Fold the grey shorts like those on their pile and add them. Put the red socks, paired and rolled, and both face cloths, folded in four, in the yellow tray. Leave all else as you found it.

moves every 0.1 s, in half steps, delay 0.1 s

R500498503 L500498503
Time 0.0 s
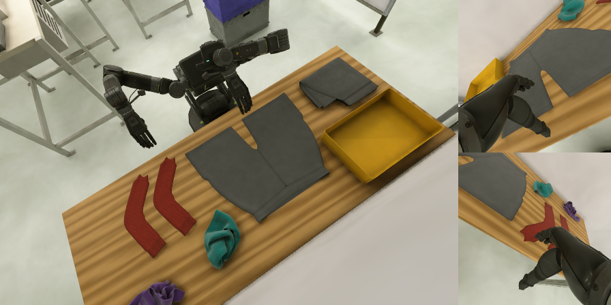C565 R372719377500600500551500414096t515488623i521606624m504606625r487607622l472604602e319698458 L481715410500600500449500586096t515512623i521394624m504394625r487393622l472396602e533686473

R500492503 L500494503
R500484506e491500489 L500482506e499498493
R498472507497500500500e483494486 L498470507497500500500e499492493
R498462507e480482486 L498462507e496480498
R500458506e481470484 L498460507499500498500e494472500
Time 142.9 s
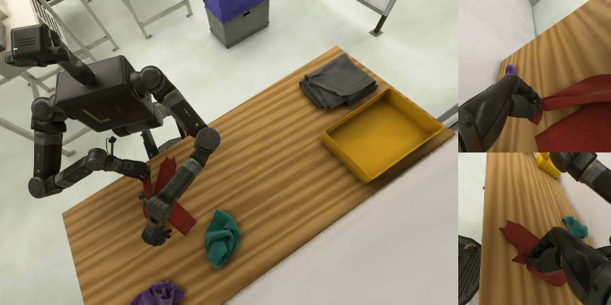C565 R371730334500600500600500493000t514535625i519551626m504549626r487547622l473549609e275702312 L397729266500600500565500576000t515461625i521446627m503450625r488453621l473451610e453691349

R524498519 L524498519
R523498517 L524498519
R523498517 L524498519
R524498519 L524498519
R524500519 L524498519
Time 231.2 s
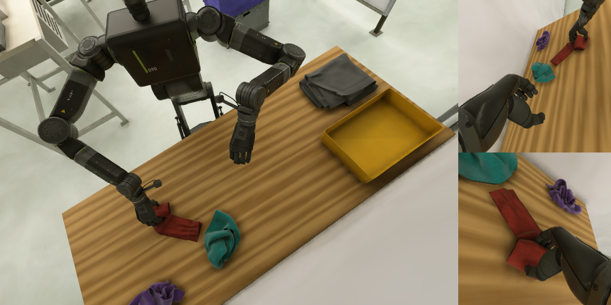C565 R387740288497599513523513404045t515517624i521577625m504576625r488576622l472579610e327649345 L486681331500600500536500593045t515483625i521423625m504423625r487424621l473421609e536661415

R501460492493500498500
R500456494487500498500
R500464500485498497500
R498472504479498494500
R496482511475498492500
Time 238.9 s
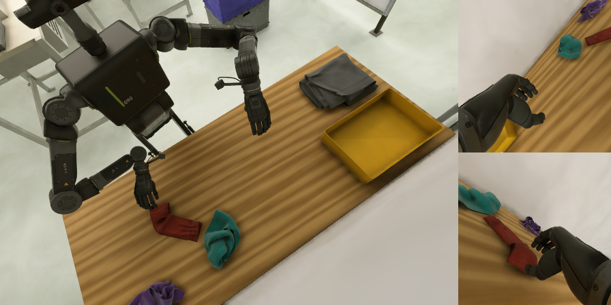C565 R386736297511583445516444419040t515520624i521575625m504575625r488574622l472577610e320686296 L500681358500600500477500597045t515483625i521423625m504423625r487424621l473421609e494661454

R502540493t500501500i500499500m500499500e491524526
R500526497t500499500e492514515
R499508498i500501500
Rt500497500
Rt500496500
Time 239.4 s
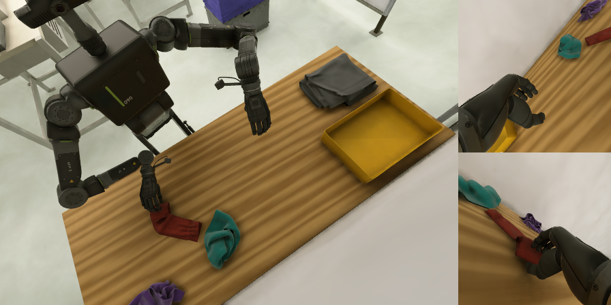C565 R387741296511582443515442420036t515523624i521573625m504574625r488574622l472576610e319689299 L499681358500600500477500597045t515483625i521423625m504423625r487424621l473421609e494661454

Rt500500501i500497500m500497500r500497500l500498500
Rt500503501i500495500m500495500r500495500l500496500
R500502497i500495500r500494500e492504506
R500504494t500504500i500495500m500495500r500494500l501495500e488506510
R500504494t500505500i500495500m500495500r500494500l501495500e489506509
R500504494i500495500m500495500r500494500l500495500e491504508
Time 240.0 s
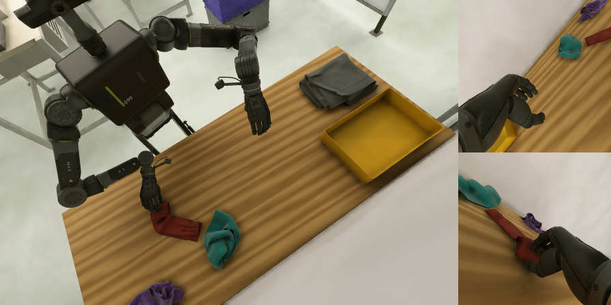C565 R387742296511582444515443420023t515529624i521566626m504566625r488565622l473569610e317690301 L499681358500600500477500597045t515483625i521423625m504423625r487424621l473421609e494661454

R500502494t500504500i500494500m500495500r500494500l500495500e491504508
R500502494t500503500i500494500m500495500r500494500l500494500e491504508
R500502494t500504500i500494500m500495500r500494500l500494500e491504508
R499502496t500504500i500494500m500495500r500494500l500494500e491504508
R500504497t500504500i500494500m500495500r500494500l500494500e492506509
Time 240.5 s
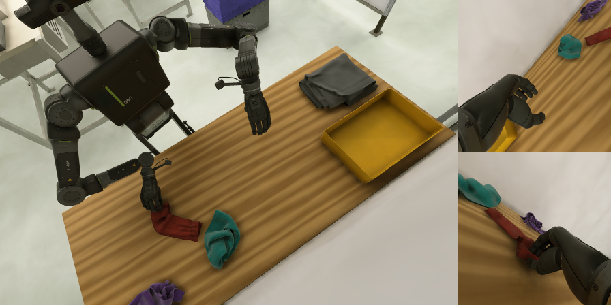C565 R387743294511582443515442420008t516535624i521558626m504558625r488555622l472560610e315691303 L499681358500600500477500597045t515483625i521423625m504423625r487424621l473421609e494661454

R502504496t499505500i500493500m500495500r500494500l500494500e492506509
R500504494t500505500i500492499m500494500r500494499l500494500e492504509
Rt500505500i500490498m500494500r500494499l500494499
R500506494t500502499i500494498m500493499l501494499
Rm500493499
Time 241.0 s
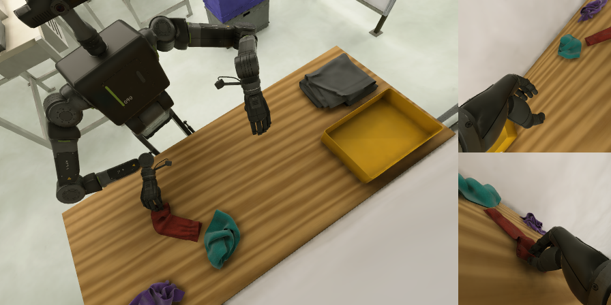C565 R387743294511581443515442420002t515535625i522553626m504553627r488548622l472550609e314692305 L499681358500600500477500597045t515483625i521423625m504423625r487424621l473421609e494661454

R499508496t500508498i499493498m500497498
Rt501513497i499492498m501497498
Rt501518495i499490497m501496497
hold
hold
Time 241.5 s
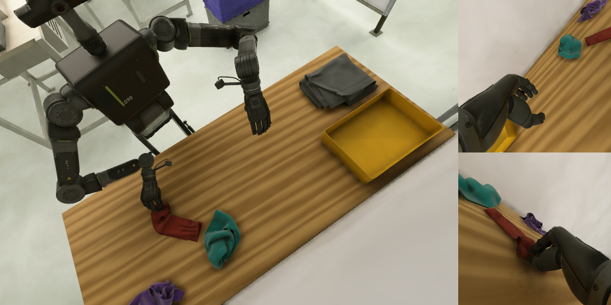C565 R387743294511582443515442420002t515537625i522553626m504553626r488547622l473549609e314692305 L499681358500600500477500597045t515483625i521423625m504423625r487424621l473421609e494661454

hold
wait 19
R499494493514496504500
R499482490525490508500
R501476489528486508500
R501474489529486507500
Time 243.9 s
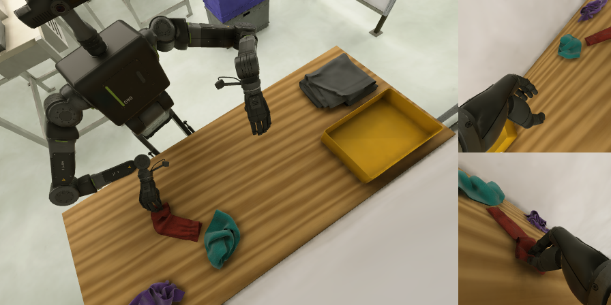C565 R387740292510589456522455414001t515536625i522552626m504553626r488547621l473549609e310686300 L499681358500600500477500597045t515483625i521423625m504423625r487424621l473421609e494661454

R502474490529486507500
R502476490528486508500
R504482489528484511500
R505484488526482512500
R505484485523482512500
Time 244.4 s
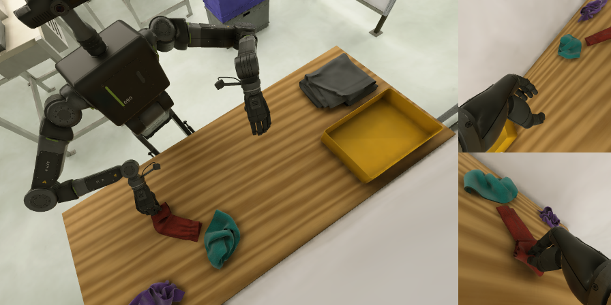C565 R388736290506598482538481409001t515536625i522551626m504552626r488547621l473549609e304672293 L499681358500600500477500597045t515483625i521423625m504423625r487424621l473421609e494661454

R506486482523482512500
R507488481524480513500
R509488479523480515500
R512490480522480513500
R512492480523482512500
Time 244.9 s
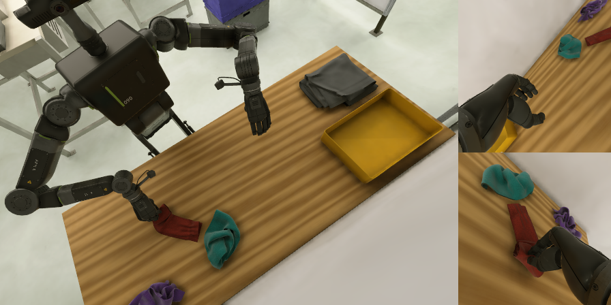C565 R390733286495600504555506417000t515536626i522551626m504552626r488547621l473549609e303663289 L499681358500600500477500597045t515483625i521423625m504423625r487424621l473421609e494661454

R510494481524482513500
R510496484522482513500
R507496489512488508500
hold
hold
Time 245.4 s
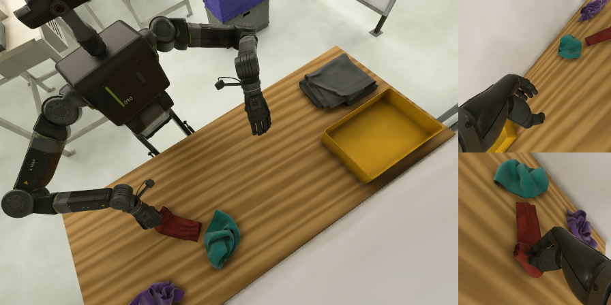C565 R392732283485597517563523426000t515536626i522551626m504552626r488547621l473549609e306661287 L500681358500600500477500597045t515483625i521423625m504423625r487424621l473421609e494661454

hold
hold
R501500502
hold
hold
hold
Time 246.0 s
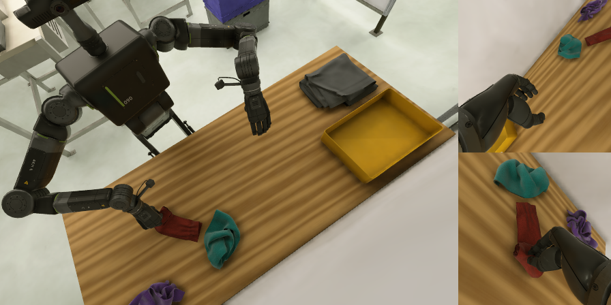C565 R392732283485597517563522426000t515536626i522551626m504552626r488547621l473549609e306661287 L499681358500600500477500597045t515483625i521423625m504423625r487424621l473421609e494661454

R506500495506490508500
R511502488513482515500e532500486
R517502486516478518500
R518504484516478518500
R518504487516478518500
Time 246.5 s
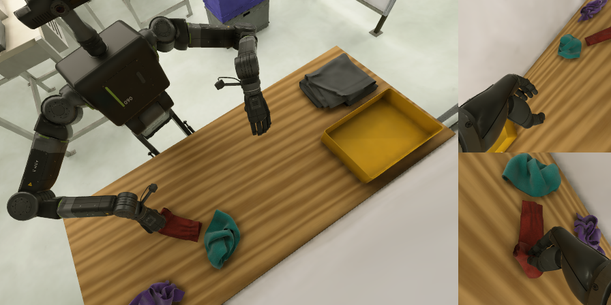C565 R394733280470592524569538439000t515536626i522551626m504552626r488547621l473549609e314662284 L500681358500600500477500597045t515483625i521423625m504423625r487424621l473421609e494661454

R517504489514478520500
R518506490514478520500
R519508489516478518500
R519508489514478520500
R519510492511478519500
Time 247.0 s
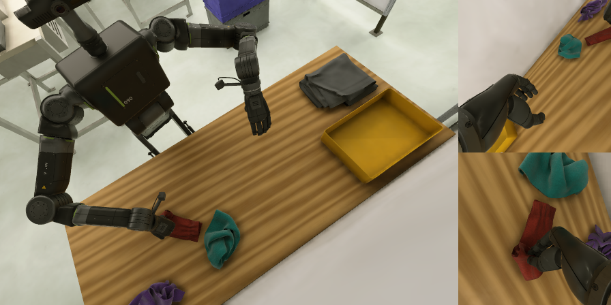C565 R399735277446580528571560463000t515536626i522551626m504551625r488547621l473549609e330665281 L500681358500600500477500597045t515483625i521423625m504423625r487424621l473421609e494661454

R520514493508478519500
R520516493507478520500
R519516497507480520500
R517516499506482516500
R510510499503488510500
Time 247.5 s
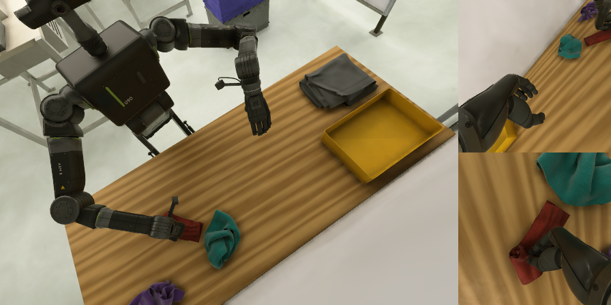C565 R404740275429567522564574481000t515536625i522551626m504551625r488547621l473549609e348668282 L500681358500600500477500597045t515483625i521423625m504423625r487424621l473421609e494661454

hold
hold
hold
hold
hold
hold
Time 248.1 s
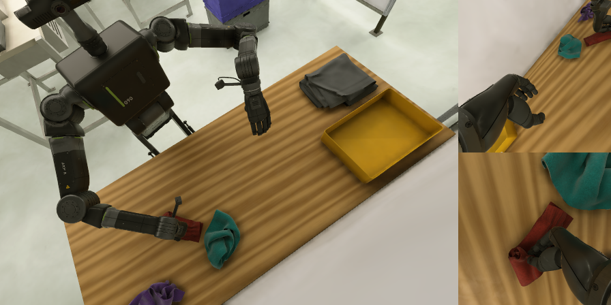C565 R404740275428567521564575481000t515536625i522551626m504551625r488547621l473549609e349669283 L500681358500600500477500597045t515483625i521423625m504423625r487424621l473421609e494661454

hold
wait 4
R500498500497500490500
R502500499494500481500t501509496i499499499m500503499r499507501l498506502
R500500500495500478500t500495498i500511501m500514500r499516501l498518502
R501498502495500478500t500485499i499519501m500519501r499527502l500524500
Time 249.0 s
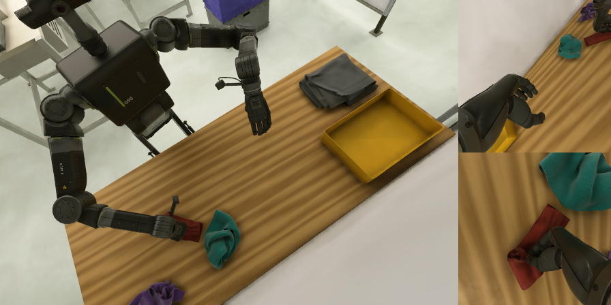C565 R405740275438576518573565479008t515535624i521556627m504559625r487558622l471560611e344669282 L500681358500600500477500597045t515483625i521423625m504423625r487424621l473421609e494661454

R502498499495500478500t500483500i499520499m500514500r500518500l501519499
R502498499495500478500i500515499m500510500r501508499l501508499
R501498502493500480500t500495500i500506499r501503499l501504499
R501498502493500480500t500499500
R500498500495500478500
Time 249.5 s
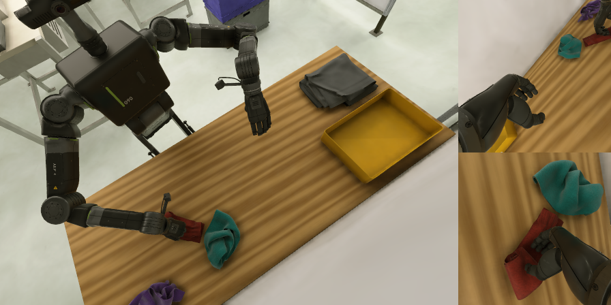C565 R406741274454588513584548475038t515520624i521573626m504573625r488573622l473575609e334669282 L500681358500600500477500597045t515483625i521423625m504423625r487424621l473421609e494661454

R502496499495500478500l500501500e466492500
R502496499495500478500
R501498502493500480500
R501498502493502480500
R501496502495500478500
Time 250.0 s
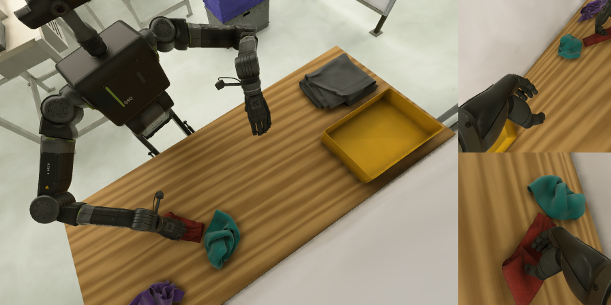C565 R408741274470595508591531473038t515520624i521573626m504573625r488573622l473576609e325667283 L500681358500600500477500597045t515483625i521423625m504423625r487424621l473421609e494661454

R500494500495500478500
R500496500494500481500
R500496500497500487500
hold
hold
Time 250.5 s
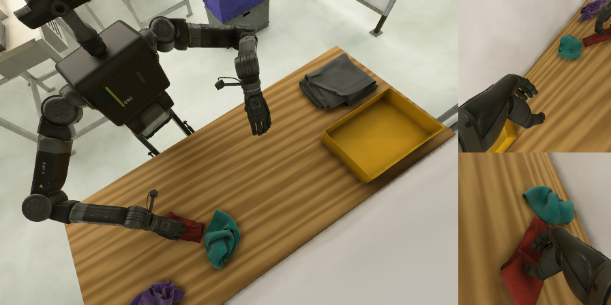C565 R409740273484599505595517472038t515520624i521573626m504573625r488573622l473576609e318667284 L499681358500600500477500597045t515483625i521423625m504423625r487424621l473421609e494661454

hold
R504482502
R507464499
R506458498497502497500
R500464500495504491500
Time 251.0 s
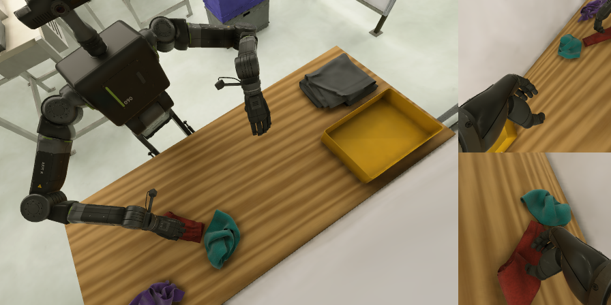C565 R410733273485599504595515471038t515520624i521573626m504573625r488573622l473576609e318665284 L500681358500600500477500597045t515483625i521423625m504423625r487424621l473421609e494661454

R494474502493508485500
R490480503490512479500
R485484505491512477500
R481486508491512477500
R478488508488512476500
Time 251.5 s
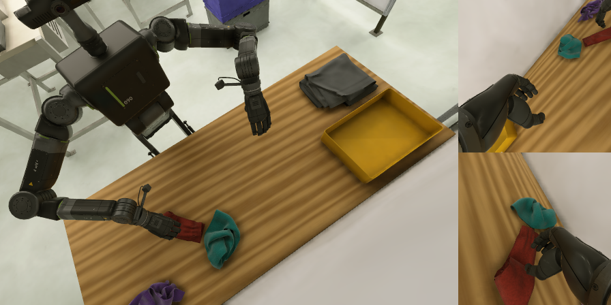C565 R407729274505600496592494461038t515520624i521573626m504573625r488573622l473576609e308663287 L499681358500600500477500597045t515483625i521423625m504423625r487424621l473421609e494661454

R477490509488512476500
R472492511491512477500
R467492510491512477500
R462494511489512478500
R459496514489512478500
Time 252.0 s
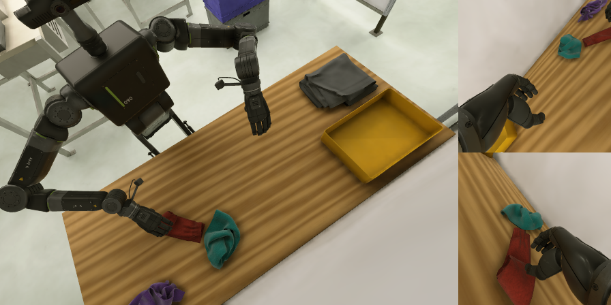C565 R400727276525595484583470453038t515520624i521573626m504573625r488573622l473576609e294660293 L499681358500600500477500597045t515483625i521423625m504423625r487424621l473421609e494661454

R458498515489512478500
R459498514490510479500
R474498509494506487500
hold
hold
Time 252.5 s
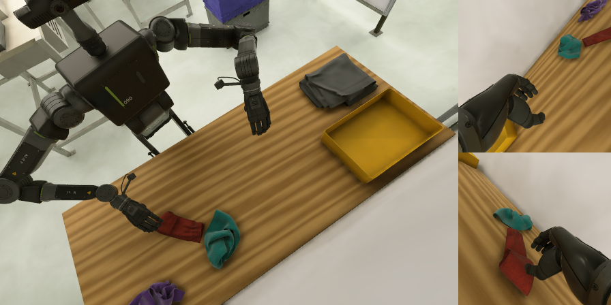C565 R393726278536591477576458450038t515520624i521573626m504573625r488573622l473576609e287658299 L499681358500600500477500597045t515483625i521423625m504423625r487424621l473421609e494661454

hold
hold
hold
R490512513496512495500e501516507
R484524524491524489500e497544524
R484530527490528488500
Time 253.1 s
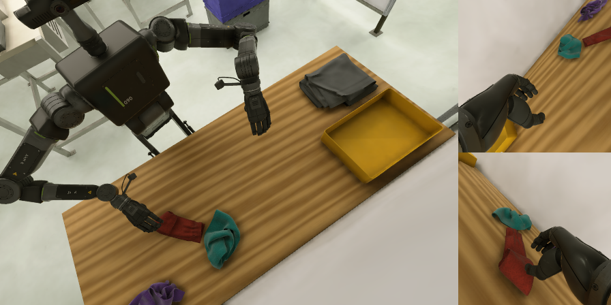C565 R391729280536589471570453445038t515520624i521573626m504573625r488573622l473576609e286663301 L499681358500600500477500597045t515483625i521423625m504423625r487424621l473421609e494661454

R487532522488528489500
R493534514488528489500
R497536508491526489500
R501538502495516494500
R503538497
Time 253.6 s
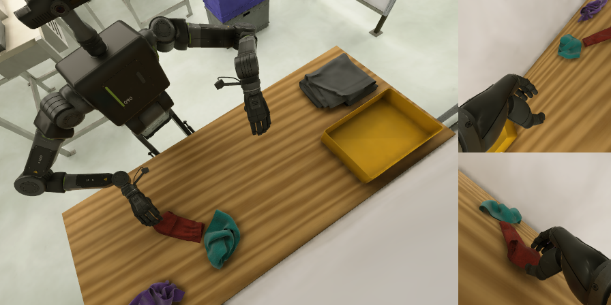C565 R390738283536582455551443436038t515520624i521573626m504573625r488573622l473576609e288681313 L499681358500600500477500597045t515483625i521423625m504423625r487424621l473421609e494661454

R502524496
hold
hold
R502504496t500501500i500497500m500497500r500497500l500497500
R503504495t500504500i500494500m500495500r500494500l500495500
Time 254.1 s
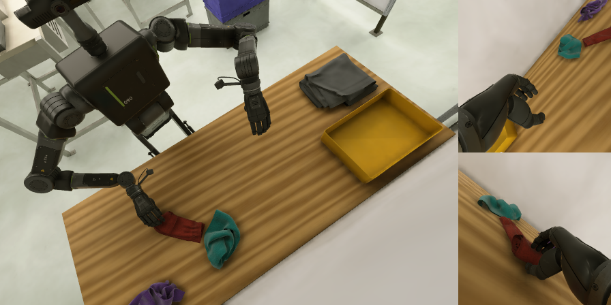C565 R390742282536582455551443436033t515523624i521572626m504572625r488572622l473574609e289682314 L499681358500600500477500597045t515483625i521423625m504423625r487424621l473421609e494661454

R503504495m500495500l500495500
R503504495t500502501i500494500m500495500r500494500l500495500
R505504496t500502501i500494500m500495500r500494500l500495500
R505504496t499502501i500494500m500495500r500494500l500495500
R503504495t500503500i500493500m500495500r500494499l500495500
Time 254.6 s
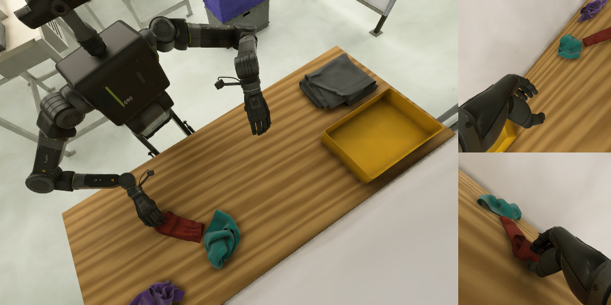C565 R391742281536582455551443436020t515529624i521564626m504564626r488563622l472567609e290683314 L499681358500600500477500597045t515483625i521423625m504423625r487424621l473421609e494661454

R503504495t500504500i500493500m500495500r500494499l500495500
R503506495t500504500i500493499m500494500r500494500l500495500
Rt500504500i500492499m500494500r500495500l500495500
R503506497t500504500i500492499m500494499r500495500l500495500
R503506495t500505500i500492499m500493499r500494500l500495500
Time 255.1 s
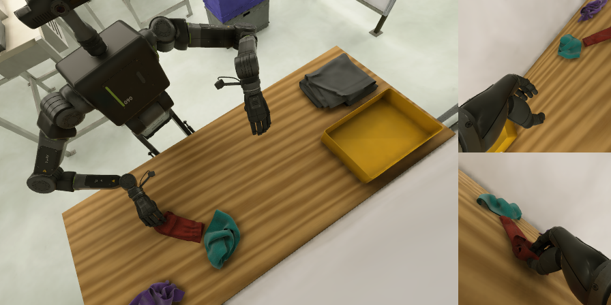C565 R392743280536582455551442436010t515533625i521558627m504558626r487555622l472559609e290684314 L499681358500600500477500597045t515483625i521423625m504423625r487424621l473421609e494661454

R503508495t500500499i500497499m500493499r500495500l500495500
R503510495t500500499m500493499r500494500l500495500
Rt500503499i499496498m500497498l501494500
Rt500508499i499492498m500497498l501495500
Rt501512497i499490497m501496497
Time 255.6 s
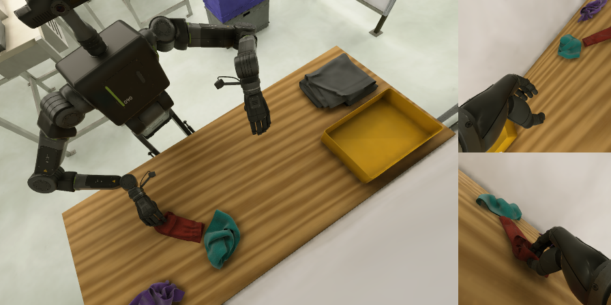C565 R392743280536582455551442436008t515534625i521557627m503555626r487549623l473550609e291684314 L499681358500600500477500597045t515483625i521423625m504423625r487424621l473421609e494661454

Rt501515496i499488497
Rt501514496
Rm500495498
Ri500489496
hold
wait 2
